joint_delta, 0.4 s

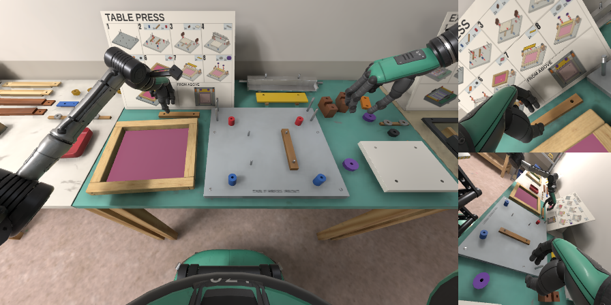R joints -32 109 36 93 139 -67 -71, 480 -338 158, 1 0 -100, 25 97 0, 29, tips 15 25 124, 24 69 125, 7 69 125, -10 41 65, -21 39 59. L joints 52 37 -37 94 34 -77 32, 619 214 51, 0 0 -100, -100 0 0, 29, tips 15 -25 125, 24 -69 125, 6 -69 125, -10 -40 66, -22 -39 59. Torso joints 221. Base. Head 0 46. Camera 144 0 440, 57 0 -82, 0 -100 0

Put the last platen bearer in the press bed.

R500500500500500500500501t500500500i500499500m500500500r500500500l501500500 L495500498499496507500499i500499500r500500500l500500500
